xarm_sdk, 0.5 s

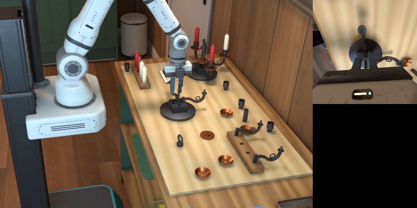R 475 -10 98, 0 -2 -100, 100 0 0, 20. Base. Camera -6 -1535 998, 22 83 -52, 97 -24 3
arm.set_servo_cartesian([474.9, -9.8, 97.9, -179.8, 0.9, 89.9])
arm.set_gripper_position(151)
base.move(0.0, 0.0, 0.0)

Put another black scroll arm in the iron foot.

arm.set_servo_cartesian([479.3, -21.6, 178.5, -179.9, 0.9, 87.3])
arm.set_gripper_position(198)
